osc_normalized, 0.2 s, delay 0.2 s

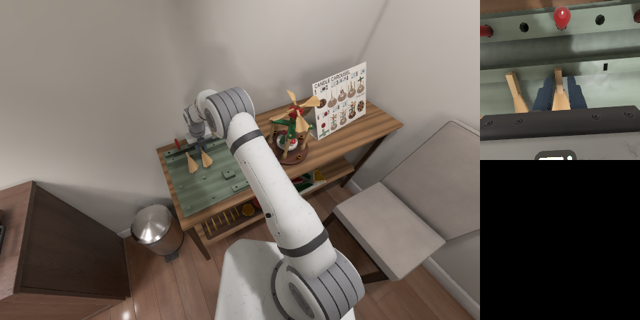R 593 421 55, 5 4 -100, 56 -83 0, 22. Camera -2 159 776, 61 7 -79, 12 -99 0

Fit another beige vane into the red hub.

[0.000, 0.000, 0.000, 0.000, 0.000, 0.000, 0.71]
